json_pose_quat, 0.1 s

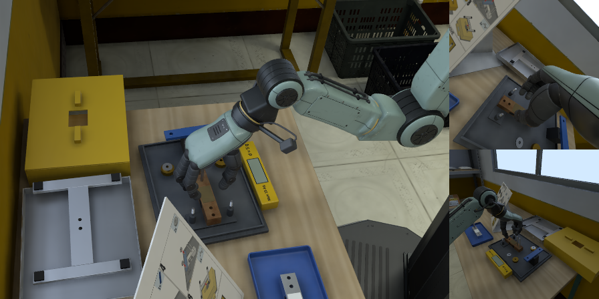R 544 250 91, -1 0 -100, 88 47 -1, 39, tips 19 27 148, 31 85 150, 8 85 150, -13 48 79. Base. Camera 444 925 951, 8 -67 -74, -98 -20 8
{"arm": {"position": [0.544, 0.250, 0.091], "rotation": [0.002, -0.513, -0.858, 0.003], "gripper": 0.039, "thumb": [0.019, 0.027, 0.148], "index": [0.031, 0.085, 0.150], "middle": [0.008, 0.085, 0.150], "ring": [-0.013, 0.048, 0.079]}, "base": [0.000, 0.000, 0.000]}

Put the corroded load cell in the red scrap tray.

{"arm": {"position": [0.545, 0.250, 0.061], "rotation": [0.002, -0.514, -0.858, 0.001], "thumb": [0.020, 0.027, 0.149], "index": [0.031, 0.084, 0.150], "middle": [0.008, 0.085, 0.149], "ring": [-0.013, 0.048, 0.080]}}
